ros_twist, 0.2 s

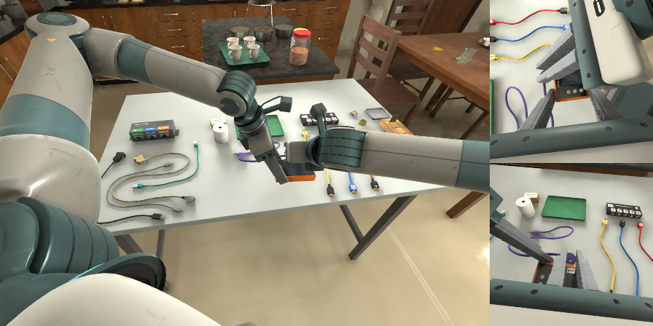R 597 190 121, 51 49 -71, 64 -76 -6, 19. L 524 196 116, 27 -35 -90, -77 -64 1, 70. Camera 123 46 580, 57 38 -73, 55 -84 0

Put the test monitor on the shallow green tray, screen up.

right_twist: {linear: {x: -0.025, y: -0.017, z: 0.001}, angular: {x: -0.09, y: 0.06, z: -0.13}}
right_gripper: {position: 0.000}
left_twist: {linear: {x: 0.000, y: 0.000, z: 0.000}, angular: {x: 0.00, y: 0.00, z: 0.00}}
left_gripper: {position: 0.059}
